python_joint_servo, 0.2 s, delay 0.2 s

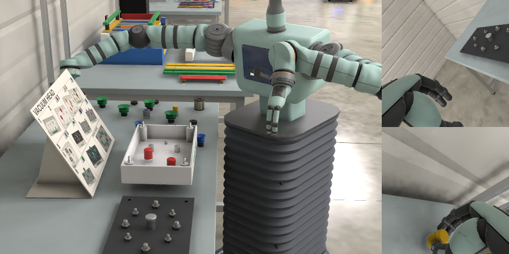R joints 74 79 -98 46 -120 73 -107, 478 -719 37, 0 0 -100, -15 -99 0, 17, tips 13 26 103, 20 56 105, 5 56 104. L joints 68 80 -38 128 109 -127 131, 473 289 219, 0 0 -100, -88 -48 0, 35, tips 13 -15 104, 20 -63 105, 5 -63 105. Torso joints 214. Base. Camera 1602 1037 750, -68 -63 -37, -68 73 0
right.servo_j([1.295, 1.380, -1.714, 0.811, -2.100, 1.281, -1.869])
right.gripper.move(0.017)
right.move_thumb(0.013, 0.026, 0.103)
right.move_index(0.020, 0.056, 0.105)
right.move_middle(0.005, 0.056, 0.104)
left.servo_j([1.183, 1.389, -0.660, 2.228, 1.901, -2.225, 2.291])
left.gripper.move(0.035)
left.move_thumb(0.013, -0.015, 0.104)
left.move_index(0.020, -0.063, 0.105)
left.move_middle(0.005, -0.063, 0.105)
torso.move(0.214)
base.move(0.000, 0.000, 0.000)

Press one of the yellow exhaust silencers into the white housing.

right.servo_j([1.288, 1.375, -1.713, 0.808, -2.100, 1.275, -1.863])
right.gripper.move(0.000)
right.move_thumb(0.018, 0.059, 0.086)
right.move_index(0.018, 0.039, 0.099)
right.move_middle(0.004, 0.041, 0.098)
left.move_thumb(0.013, -0.016, 0.104)
left.move_middle(0.005, -0.064, 0.105)
